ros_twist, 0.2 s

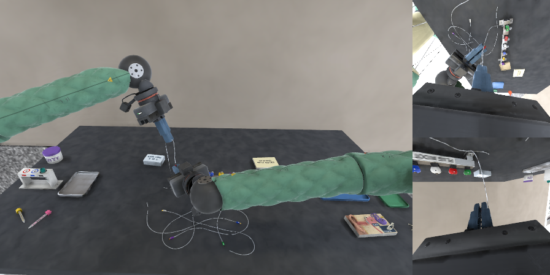R 682 214 139, 73 61 -29, -67 73 -14, 4. L 691 238 248, -10 -41 -91, 97 -23 0, 0. Camera 153 21 589, 84 16 -51, 18 -98 0

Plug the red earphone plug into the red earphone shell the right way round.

right_twist: {linear: {x: 0.000, y: 0.000, z: 0.000}, angular: {x: 0.00, y: 0.00, z: 0.00}}
right_gripper: {position: 0.000}
left_twist: {linear: {x: 0.005, y: 0.062, z: -0.028}, angular: {x: 0.00, y: 0.00, z: 0.00}}
left_gripper: {position: 0.000}
